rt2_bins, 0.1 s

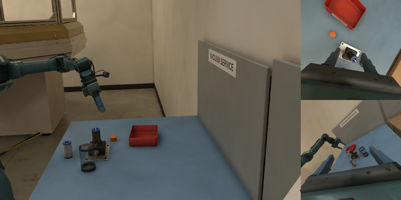R 398 -40 284, 56 83 -8, 74 -54 -40, 110. L 503 404 189, 35 9 -93, 75 -62 22, 64. Base. Camera 1398 -575 596, -52 81 -27, 84 54 -3

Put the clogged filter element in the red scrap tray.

0 128 128 128 128 128 128 0 129 121 128 141 128 99 106 128 128 128
